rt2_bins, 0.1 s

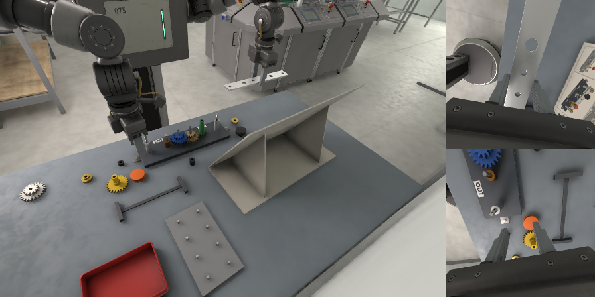R 524 -170 950, 0 0 -100, 100 9 1, 44. L 428 327 997, 0 0 -100, 100 0 0, 39. Base. Camera 1010 -214 1401, -57 40 -71, 52 85 6

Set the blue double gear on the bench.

0 123 145 129 128 128 133 144 128 128 128 128 128 128 188 128 128 128
